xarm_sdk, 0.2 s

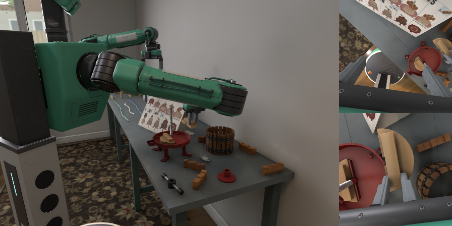R 550 -314 156, 15 21 -97, 81 -59 0, 21. L 576 -43 411, 0 0 -100, 0 -100 0, 110. Base. Camera -437 -819 512, 81 53 -27, 54 -84 -3
right.set_servo_cartesian([550.3, -314.0, 155.6, 180.0, -15.2, 53.9])
right.set_gripper_position(164)
left.set_servo_cartesian([576.4, -42.5, 410.5, -179.9, 0.2, 0.1])
left.set_gripper_position(850)
base.move(0.0, 0.0, 0.0)

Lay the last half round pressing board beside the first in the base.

right.set_servo_cartesian([500.6, -305.0, 153.7, 180.3, -15.2, 53.9])
right.set_gripper_position(0)
left.set_servo_cartesian([576.7, -42.2, 410.3, -179.9, 0.1, 0.1])
base.move(-0.2, 0.0, 0.0)
